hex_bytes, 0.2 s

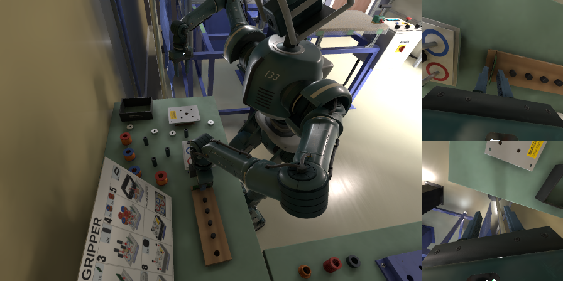R -121 572 995, 0 100 0, -75 0 -66, 50. L -2 676 414, 0 100 1, 22 1 -98, 20. Base. Camera 728, 3 73 68, 100 -4 0

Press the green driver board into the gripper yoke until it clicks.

8008008008008008008C88018088AC800800800D1E800800800
